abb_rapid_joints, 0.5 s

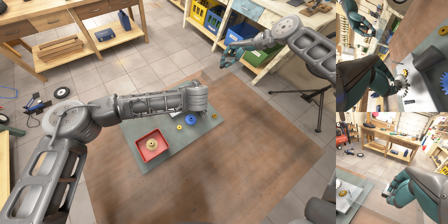R joints 103 57 -105 68 126 -58 -16, 652 -359 184, -13 29 -95, 91 41 0, 10, tips 15 35 124, 23 60 125, 6 60 125, -10 43 56. L joints 86 1 -93 88 40 -75 36, 549 -150 110, 40 33 -86, -66 75 -2, 6, tips 15 -31 124, 15 -60 126, 6 -44 73, -10 -41 64. Torso joints 371. Base. Head -8 64. Camera 222 -8 594, 44 -6 -90, -13 -99 0
T_ROB_R: MoveAbsJ [103.5,57.1,-104.9,68.5,125.5,-58.1,-15.6], vmax, fine, tool0;
T_ROB_R: g_MoveTo 9.6;
T_ROB_R: Set_thumb [15.1,35.2,123.9];
T_ROB_R: Set_index [23.2,60.1,125.2];
T_ROB_R: Set_middle [6.0,59.6,124.9];
T_ROB_R: Set_ring [-9.9,42.8,55.5];
T_ROB_L: MoveAbsJ [86.4,0.9,-92.6,87.8,39.9,-74.9,35.6], vmax, fine, tool0;
T_ROB_L: g_MoveTo 6.1;
T_ROB_L: Set_thumb [15.2,-30.9,124.5];
T_ROB_L: Set_index [15.5,-60.2,125.8];
T_ROB_L: Set_middle [6.5,-44.0,72.5];
T_ROB_L: Set_ring [-9.9,-40.6,64.2];
Set_torso [371.1];
Set_base [0.0,0.0,0.0];
Set_head [-7.7,63.7];

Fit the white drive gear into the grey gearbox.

T_ROB_R: MoveAbsJ [103.5,57.1,-104.9,68.4,125.5,-58.2,-15.6], vmax, fine, tool0;
T_ROB_R: g_MoveTo 0.0;
T_ROB_R: Set_thumb [15.8,45.9,120.3];
T_ROB_R: Set_index [22.6,55.9,124.0];
T_ROB_R: Set_middle [5.6,53.8,122.4];
T_ROB_R: Set_ring [-9.9,42.9,55.4];
T_ROB_L: MoveAbsJ [84.8,0.8,-93.8,87.4,38.1,-74.0,36.4], vmax, fine, tool0;
T_ROB_L: g_MoveTo 3.9;
T_ROB_L: Set_thumb [15.3,-32.8,124.0];
T_ROB_L: Set_index [15.6,-58.7,125.5];
T_ROB_L: Set_middle [6.4,-44.0,72.2];
T_ROB_L: Set_ring [-9.9,-40.6,63.8];
